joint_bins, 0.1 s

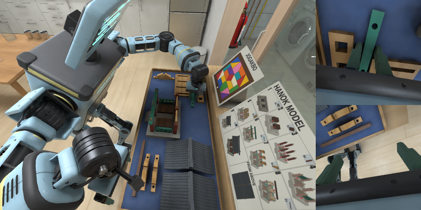R joints 148 73 -92 118 109 -107 49, 402 -363 1030, 0 0 -100, -1 -100 0, 110. L joints 121 37 -97 83 91 -82 -39, 592 231 823, 0 0 -100, -100 -9 0, 26. Torso joints 348. Base. Camera 549 -438 1506, -18 62 -76, 96 27 -1

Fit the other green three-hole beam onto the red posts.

128 128 128 128 128 128 128 255 128 128 128 128 128 128 128 0 128 128 128 128
